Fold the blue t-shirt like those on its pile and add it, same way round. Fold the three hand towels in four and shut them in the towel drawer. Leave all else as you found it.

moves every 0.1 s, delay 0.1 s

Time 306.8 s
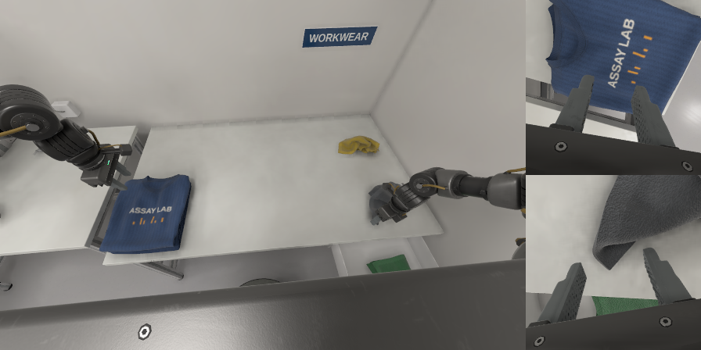C555 R626698327500600500593500536060e641580292 L391631334499599514509514401040e357538281 E495555

R500513500500502500500
R500512500
R500509500500502500500
R500507500500502500491
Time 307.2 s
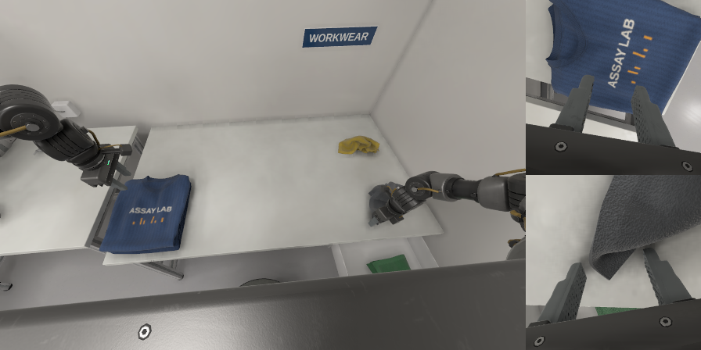C555 R626703327500600500594500534060e639583293 L391631334499599514509514401040e357538281 E495555

R499504499
R499502499501500500483
R498500500501500500500e500497501
R498500500500500500490
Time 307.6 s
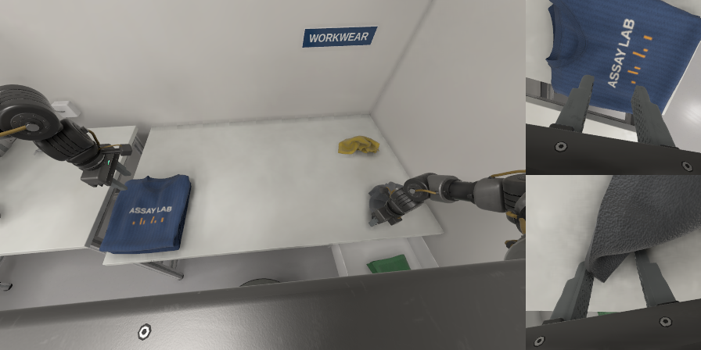C555 R626704327500600500594500533043e639584293 L391631334499599514509514401040e357538281 E495555

R497500500
R497500499500500500490
R497500499500500500490
R498500499500500500492
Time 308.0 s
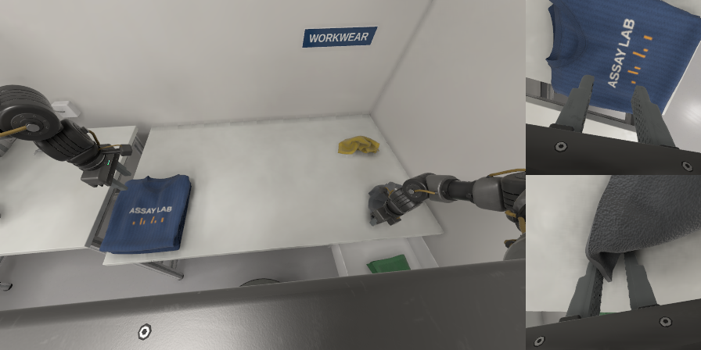C555 R625704327500600500594500533023e638584293 L391632334499599514509514401040e357538281 E495555

R498500499
hold
R499500499500500500492
hold
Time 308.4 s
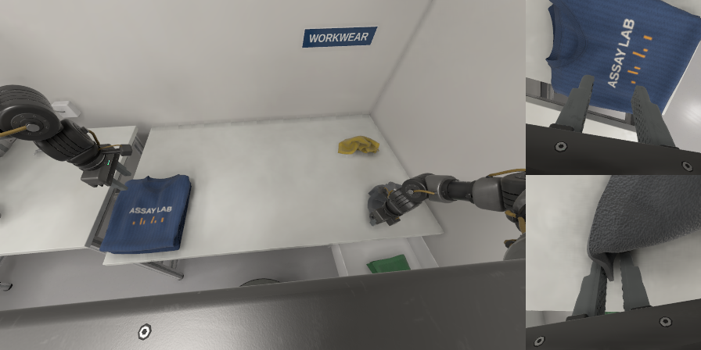C555 R624704327500600500594500533005e638584293 L391632334499599514509514401040e357538281 E495555

R499500499500500500503
hold
R500500500500500500495
hold
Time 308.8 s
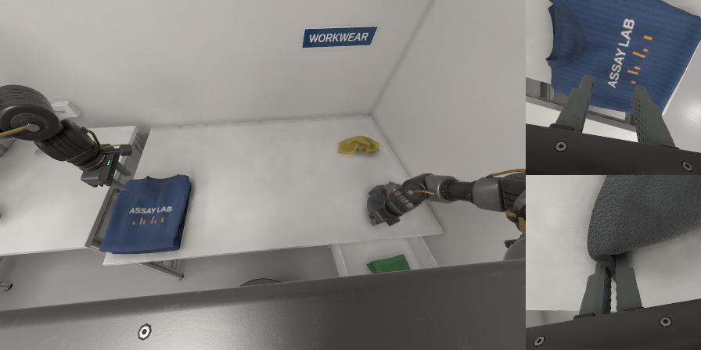C555 R624704327500600500594500533007e638584293 L391632334499599514509514401040e357538281 E495555

hold
hold
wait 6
R500491500500499500500
R500482501500498500500
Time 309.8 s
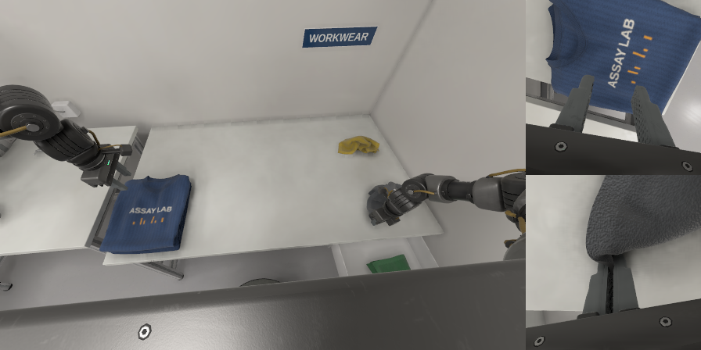C555 R624704327500600500594500533003e638584293 L391632334499599514509514401040e357538281 E495555

R500475502500497500500
R499475503500497500500
R499474503500497500500
R499473504
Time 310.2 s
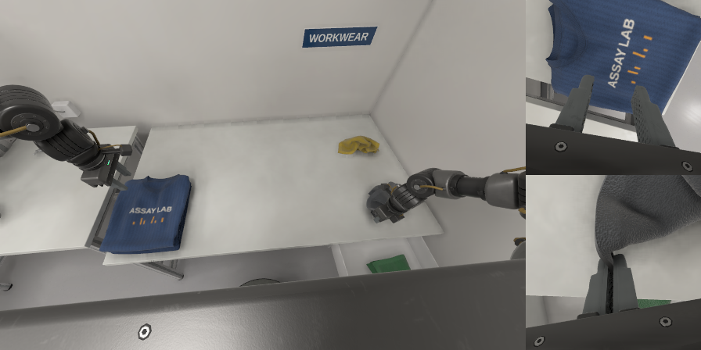C555 R624695328500600500593500536003e642577292 L391632334499599514509514401040e357538281 E495555

R500472504500498500500
R499472503500497500500
R499470503501495500500
R497468504502493500500
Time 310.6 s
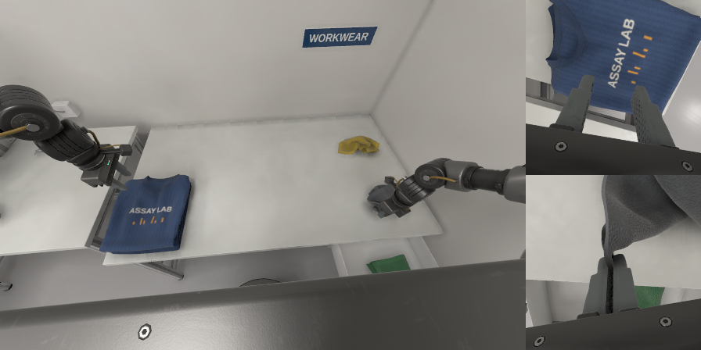C555 R624685329500600501592500539003e645571289 L391632334499599514509514401040e357538281 E495555

R496466505502492500500
R494466506502491500500
R492464506503491500500 L501500500500500497500
R489463506503491500500 L503501500500500493500
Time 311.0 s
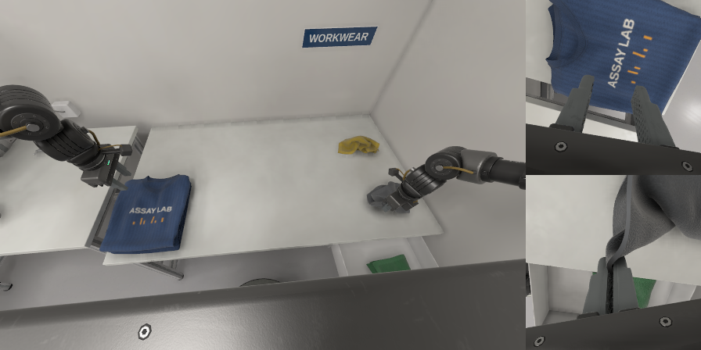C555 R622672331500600504587498549003e648565286 L391632334499599514509514401040e357538281 E495555

R487462505503492499500 L504501500500501491500
R485462505503492499500e503482499 L505501499500501491500
R485461505503492499500 L506502500500501491500
R484462506503491500500 L508503500500500491503
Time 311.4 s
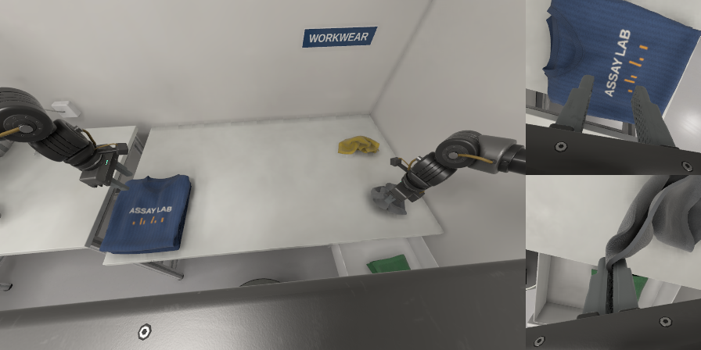C555 R617658333500600508582495557003e650558285 L393632334510599513510512401040e354540278 E495555

R483463506502491500500 L509503501500500491500
R482464506502491500500 L510503500500501491500
R481464506503491500500 L511504500500501491500
R481465506503491500500 L512505500500501491500
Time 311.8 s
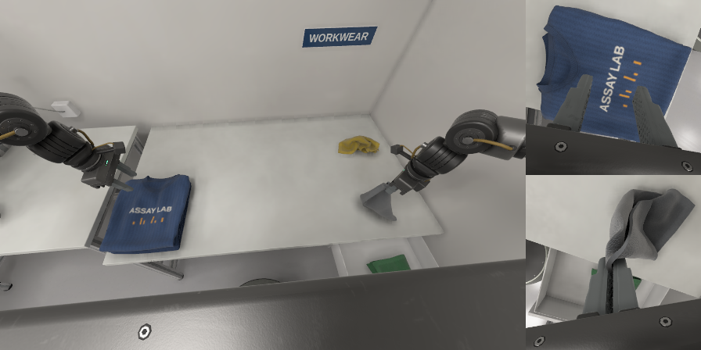C555 R612645335499599511576493565003e650555285 L395633334520597513511511401043e353542276 E495555

R479466505503491499500 L513505501500501491500
R477467505504490498500e494484512 L514505501500501491500e499505499
R475468506505489497500e491478515 L515506501500500491500
R472467506505488497500e488472518 L516508500499500491500
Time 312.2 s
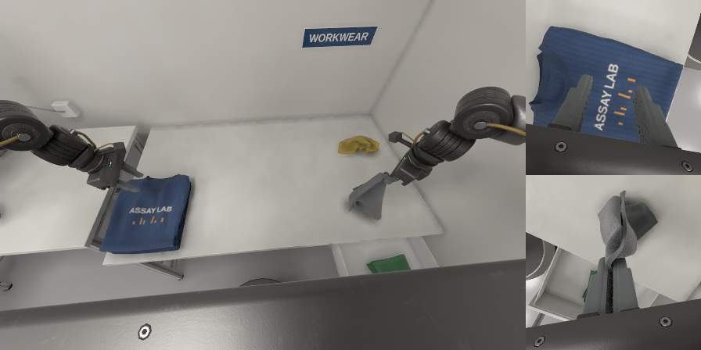C555 R604632337499599516567489573003e649550288 L400635335531594513510510401043e353544275 E495555

R468467505504488498500e485468520 L517508500499501490500
R465467504504489498500e481465522 L518508501500501491500
R463468504504489498500e478461522 L519508501500501491500
R462468505505489497500e474459523 L520509501500500491503
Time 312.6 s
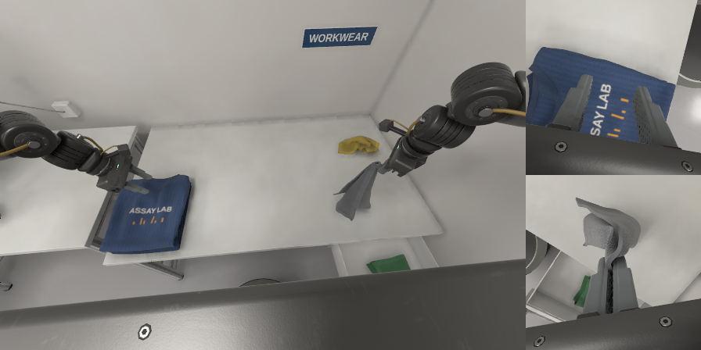C555 R593620339499598522555482581003e644539295 L406638335542590512511508401043e353548276 E495555

R461470504505489498500e472463522 L520509501500500491500
R460471504504489498500e470464521 L521509501500500491500
R460473504504488498500e467464519 L523509501500501491500
R461475504505488498500e466467517 L524510501500501491500
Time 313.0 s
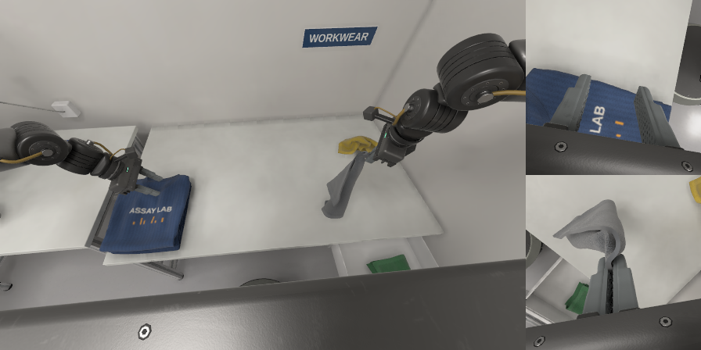C555 R578609340499596528543475587003e634525303 L414641335552585511511506401046e354552278 E495555

R462479503505489498500 L524511501500501491500
R463480503505489498500 L524511501500500491500
R464483502504490497500 L525511501500500490500
R465484502503490497500 L527511501500500490500
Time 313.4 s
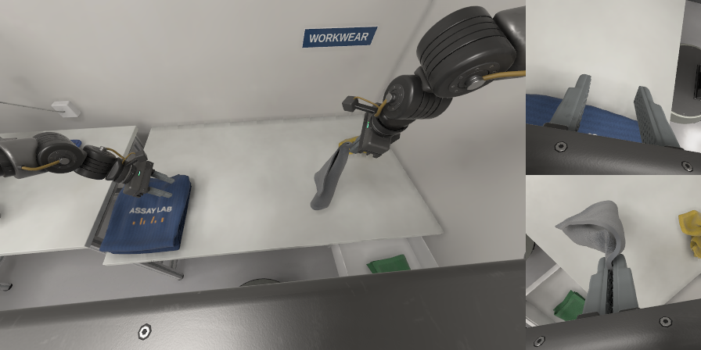C555 R562599342497594534527468591003e618512311 L424646336563577510511504401046e356559281 E495555

R466486502502491497500 L527512501500501491500
R466486502502491497500 L527512501500501491500
R467487502503492497500e464482509 L528513502500501491500
R467488502503492497500e464483508 L529513502500500491503
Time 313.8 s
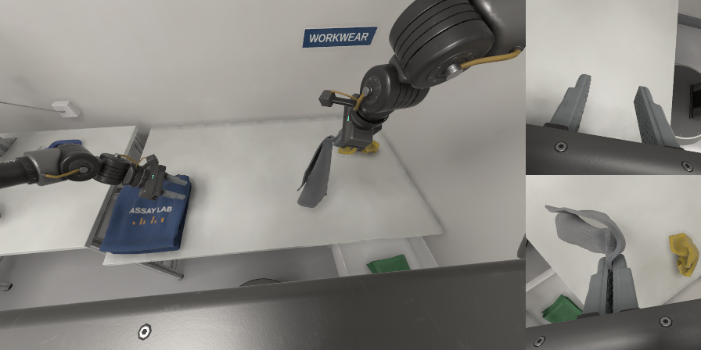C555 R551595343497593536517465592003e609508315 L434650336571570509510503401046e358564283 E495555

R466489501503492497500e465485507 L530513502500500491500
R466489501502491497500e466488506 L530513501500500491500
R467491501502491497500e466489505 L530514501500501491500
R467492501503491497500e465486502 L531514502500501491500
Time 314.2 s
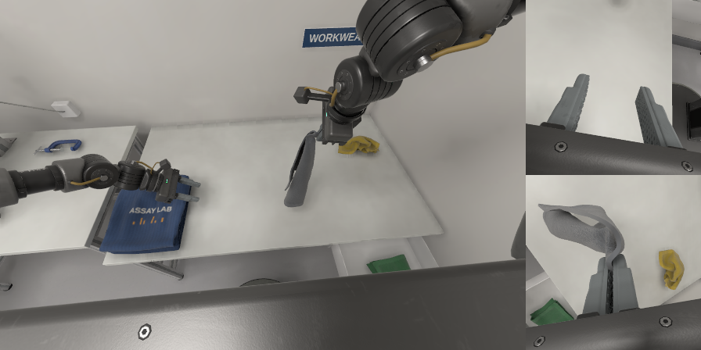C555 R536590343497592539504461592003e592500318 L446655337579560509510501400049e364575287 E495555

R467494500503492497500e463487502 L532514502500500491500
R469496500503492497500e466490501 L531514501500500492500
R479497500 L520510500500500494500
R491499500
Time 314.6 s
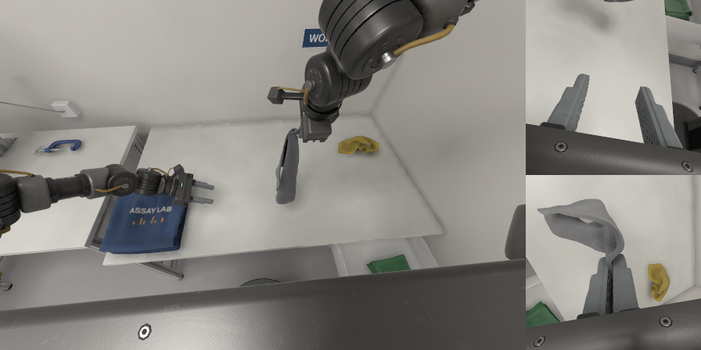C555 R524588344497591542493458590003e579497319 L457661338586551508509500400049e370583290 E495555

R499499500 L502500500
hold
hold
hold
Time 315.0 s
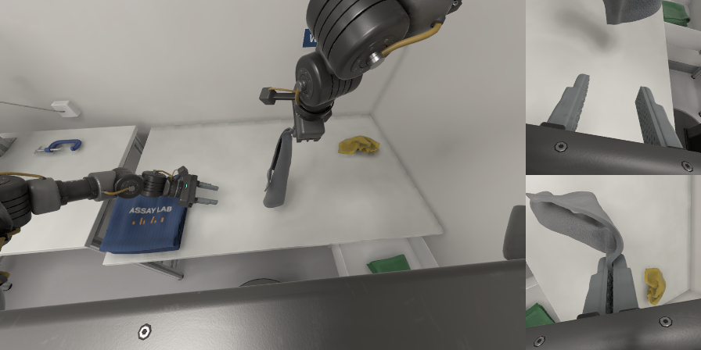C555 R523587344496591542492458590003e579496319 L459661338586550508509500400049e370584290 E495555

hold
L499500500
hold
hold
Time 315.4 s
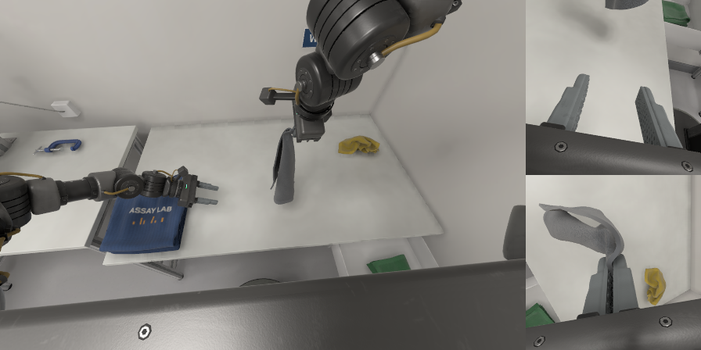C555 R523587344496591542492458590003e579496319 L459661338586550508509500400049e370584290 E495555

hold
hold
hold
hold
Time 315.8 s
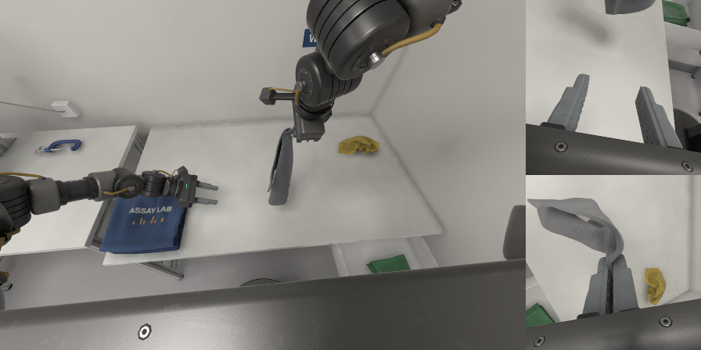C555 R523587344496591542492458590003e579496319 L458661338586550508509500400049e370584290 E495555

hold
hold
hold
hold
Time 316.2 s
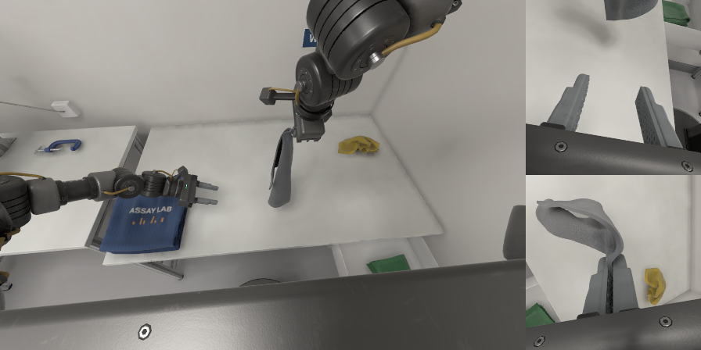C555 R523587344496591542492458590003e579496319 L458661338586550508509500400049e370584290 E495555

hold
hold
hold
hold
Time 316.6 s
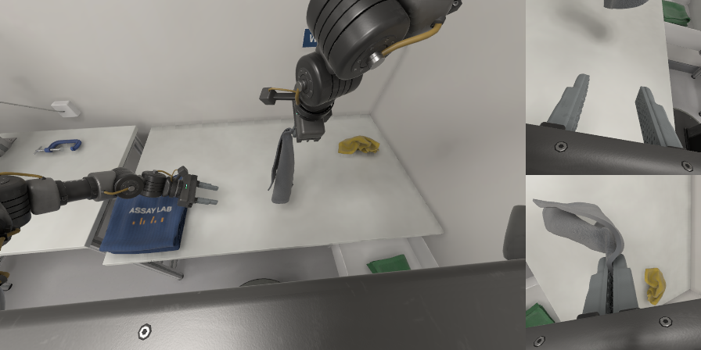C555 R523587344496591542492458590003e579496319 L458661338586550508509500400049e370584290 E495555

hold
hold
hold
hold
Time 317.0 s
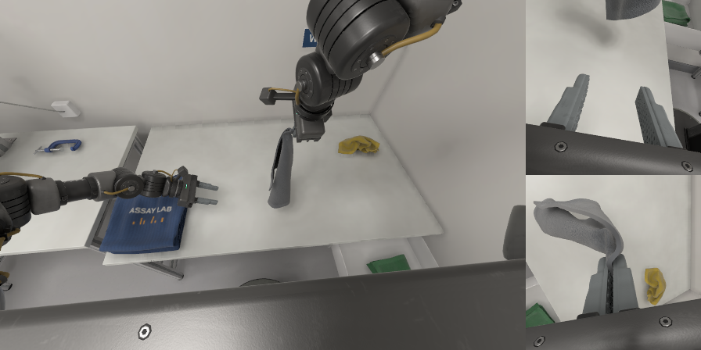C555 R523587344496591542492458590003e579496319 L458661338586550508509500400049e370584290 E495555

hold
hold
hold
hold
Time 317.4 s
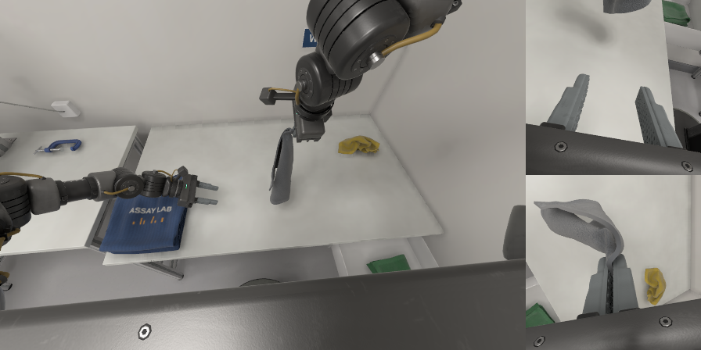C555 R523587344496591542492458590003e579496319 L458661338586550508509500400049e370584290 E495555

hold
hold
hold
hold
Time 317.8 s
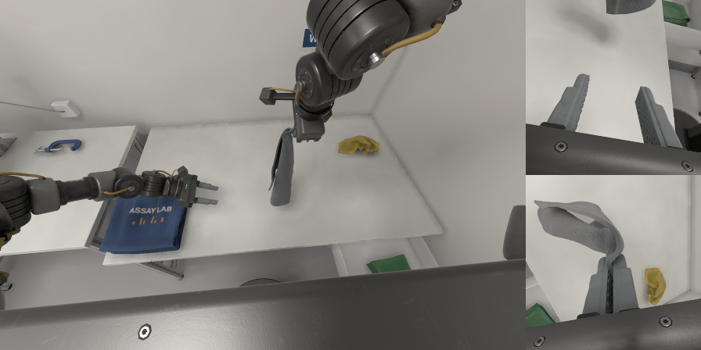C555 R523587344496591542492458590003e579496319 L458661338586550508509500400049e370584290 E495555

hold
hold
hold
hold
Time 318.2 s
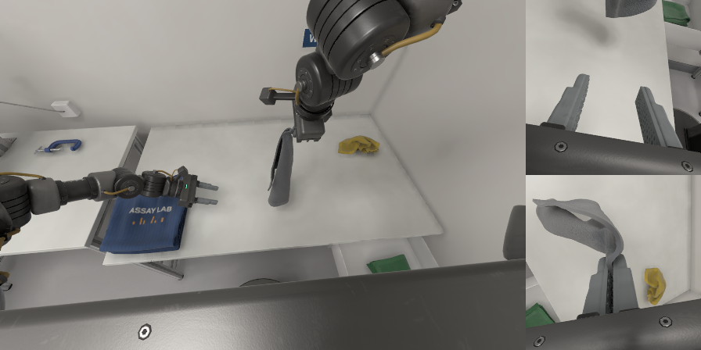C555 R523587344496591542492458590003e579496319 L458661338586550508509500400049e370584290 E495555

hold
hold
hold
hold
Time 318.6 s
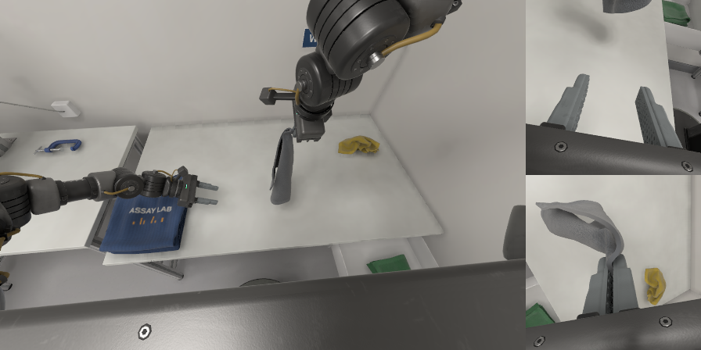C555 R523587344496591542492458590003e579496319 L458661338586550508509500400049e370584290 E495555

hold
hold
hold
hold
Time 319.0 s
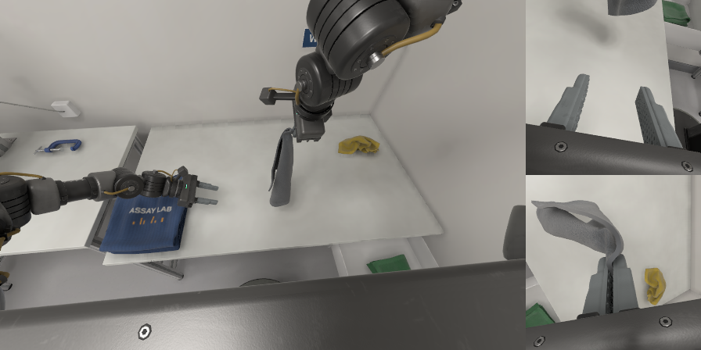C555 R523587344496591542492458590003e579496319 L458661338586550508509500400049e370584290 E495555

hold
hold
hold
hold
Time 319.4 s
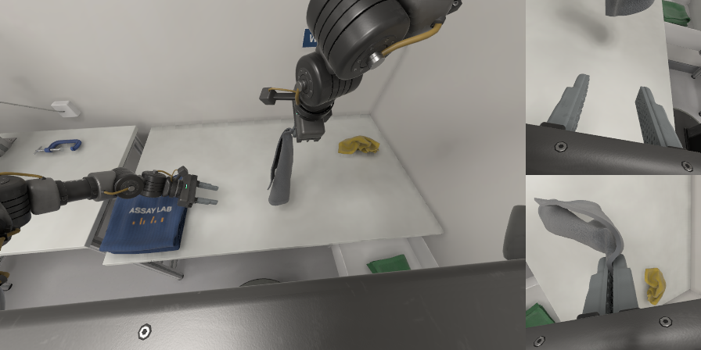C555 R523587344496591542492458590003e579496319 L458661338586550508509500400049e370584290 E495555

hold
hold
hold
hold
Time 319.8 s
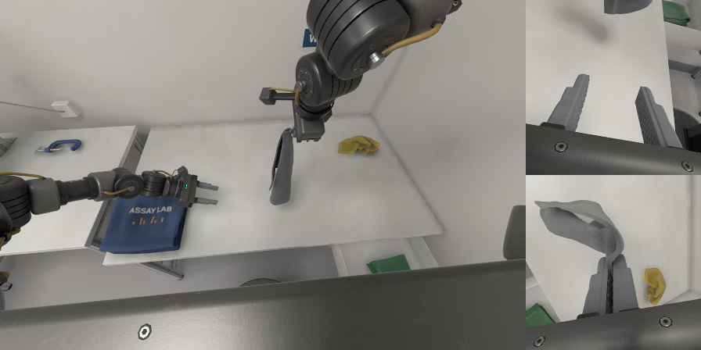C555 R523587344496591542492458590003e579496319 L458661338586550508509500400049e370584290 E495555

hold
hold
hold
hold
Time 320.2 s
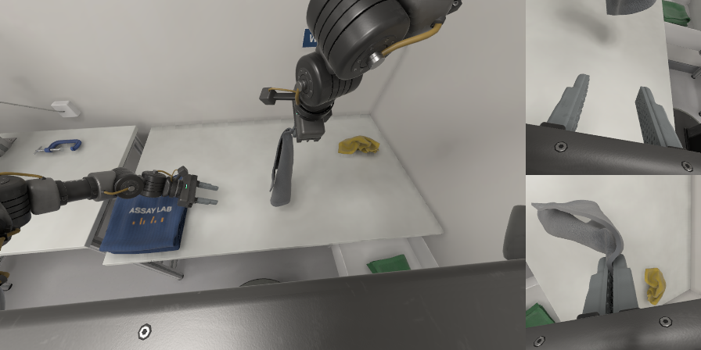C555 R523587344496591542492458590003e579496319 L458661338586550508509500400049e370584290 E495555

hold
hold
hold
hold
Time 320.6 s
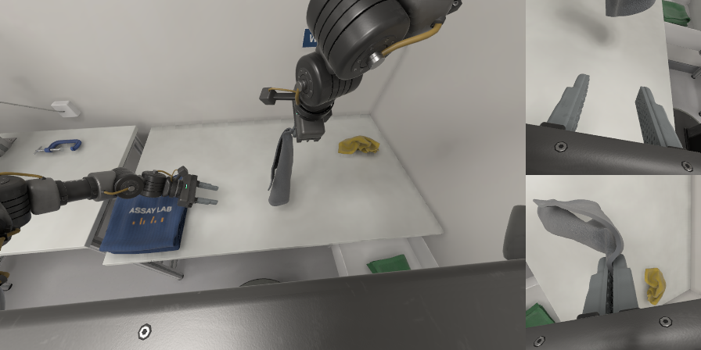C555 R523587344496591542492458590003e579496319 L458661338586550508509500400049e370584290 E495555

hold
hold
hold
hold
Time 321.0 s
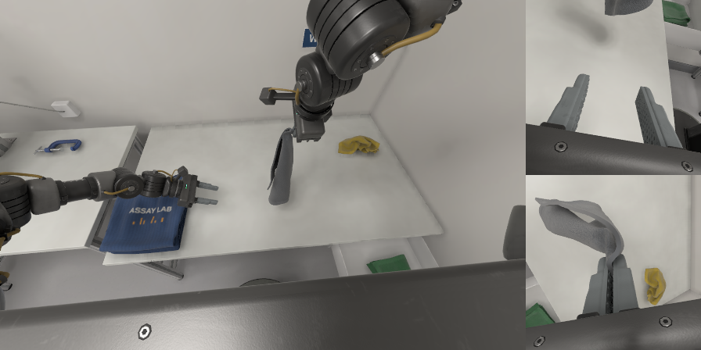C555 R523587344496591542492458590003e579496319 L458661338586550508509500400049e370584290 E495555

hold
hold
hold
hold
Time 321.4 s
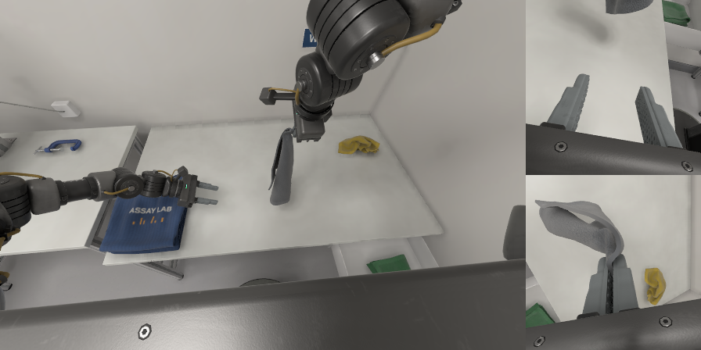C555 R523587344496591542492458590003e579496319 L458661338586550508509500400049e370584290 E495555

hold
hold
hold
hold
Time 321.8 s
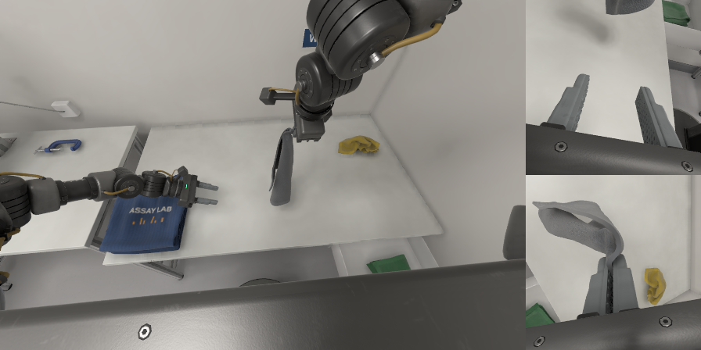C555 R523587344496591542492458590003e579496319 L458661338586550508509500400049e370584290 E495555

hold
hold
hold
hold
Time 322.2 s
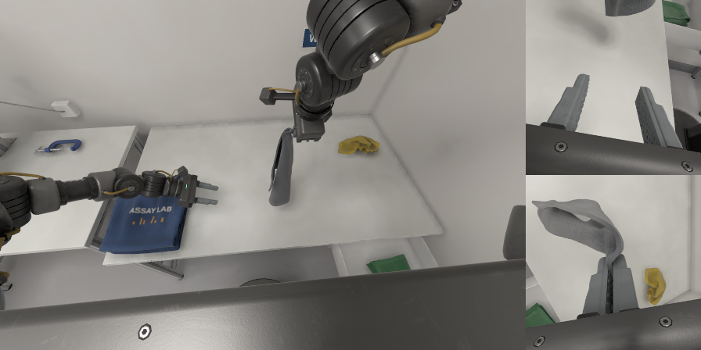C555 R523587344496591542492458590003e579496319 L458661338586550508509500400049e370584290 E495555

R500500500500501500500 L502496500500499500500
R500499500500502500500 L504493501500498500500
R500499500500503500500 L506490501500497500500
R500499500500503500500 L506490501500497500500
R499500500500504500500 L507490501
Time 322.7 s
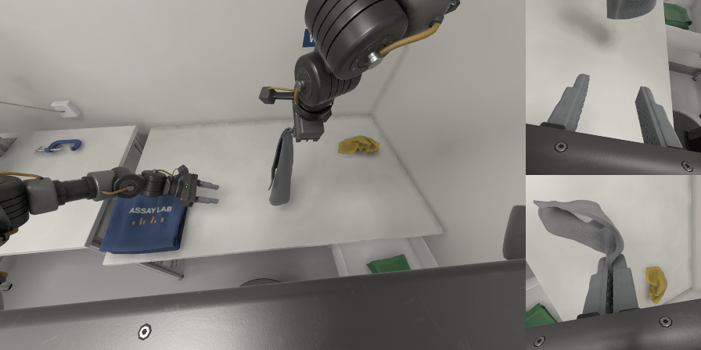C555 R523587344497591542495458591003e578496319 L460659338586550510512500401049e369583290 E495555

R499500500500504500500 L507490502500498499500
R499500499500507500500e488491496 L508490502501497499500
R500500500500510500500e483486492 L508490501
R500499499501512500500 L508490501500497500500
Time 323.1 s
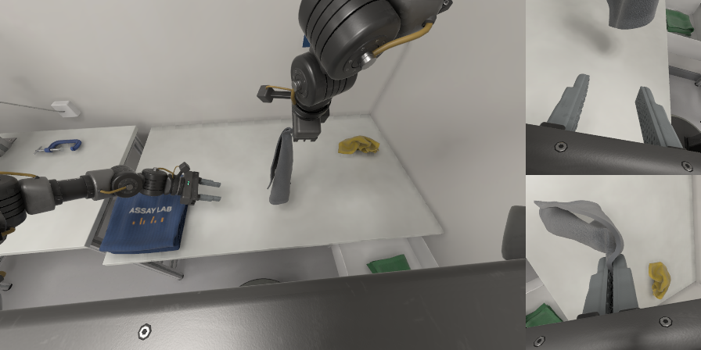C555 R523587344500591542500458591003e576495318 L462655339586549513514500401049e369583289 E495555

R500499499501512500500 L508490501500497500497
R500500499500512500500 L509490502500497500500
R501500501500513500500 L510490502500497500500
R501500501500513500500 L510489502
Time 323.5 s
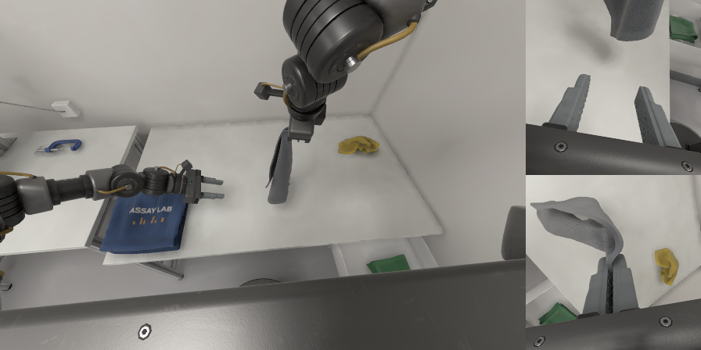C555 R523587344507591542515458589003e569492317 L466651339586549516519500402046e369582290 E495555

R500500500500513500500 L510489501500498500500
R499500499500512500500 L509489501500497499500
R500500499500512500500e484493494 L510489501500497499500e501496503
R500499500500512500500e483489490 L510490502500497499500
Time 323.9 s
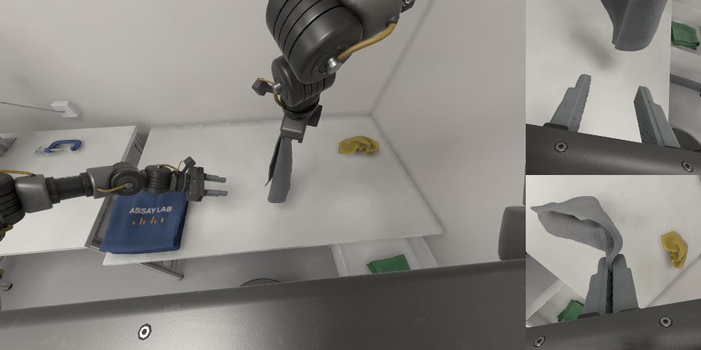C555 R523588344514591540530458586003e564492316 L469647340585549519522500402046e369581290 E495555

R500499500500513500500 L512489502500498500500
R500499500500513500500 L512490502500497500500
R500500500500513500500 L512489503
R500500500500512500500 L512489503501497500500
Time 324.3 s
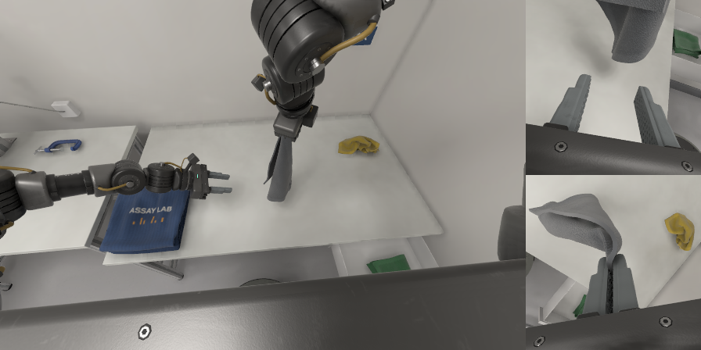C555 R523587344520591537543458580003e558490315 L474643341585548522525500403046e370580292 E495555

R500500500500512500500 L513489503501497500500
R500499500500512500500 L514489502500497499500
R500499500500513500500 L514489503500498499500
R500500499500513500500e489499498 L515489503500498499500
